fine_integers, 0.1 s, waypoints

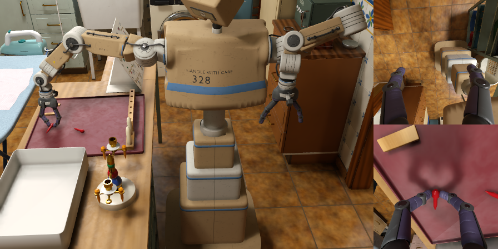R -57 -760 822, 10 -3 -99, 26 97 0, 13, tips 0 -15 145, 0 15 146. L 260 227 1041, 0 0 -100, 0 -100 0, 126, tips 0 75 146, 0 -74 147. Base. Camera 1471 -137 1894, -81 1 -58, 2 100 -1
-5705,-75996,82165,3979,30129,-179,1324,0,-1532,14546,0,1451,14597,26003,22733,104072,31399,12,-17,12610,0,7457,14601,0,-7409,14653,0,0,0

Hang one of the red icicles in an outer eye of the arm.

-5711,-75917,82178,4090,30143,-213,0,0,-555,14157,0,-6,14016,26003,22741,104070,31389,12,1,12610,0,7458,14600,0,-7410,14652,-3,0,-2
